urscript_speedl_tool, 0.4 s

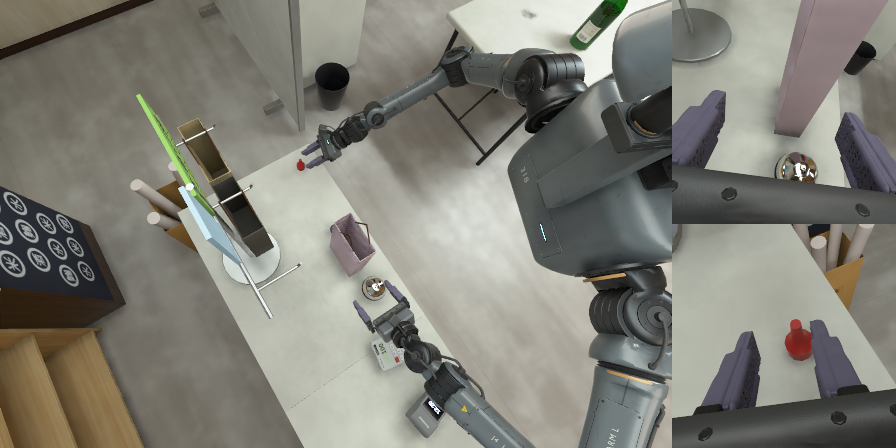R -35 1113 579, -77 59 -25, -30 0 95, 44. L 158 945 80, -45 52 72, 84 -1 54, 94. Base. Camera 1186, 6 96 29, 100 -6 0

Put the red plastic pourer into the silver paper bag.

speedl(in_tool([-0.002, 0.012, 0.017, 0.00, 0.00, 0.00]), a=5) # right
rq_move(135) # right
speedl(in_tool([0.000, 0.000, 0.000, 0.00, 0.00, 0.00]), a=5) # left
rq_move(0) # left
set_base([0.000, 0.000, 0.000])
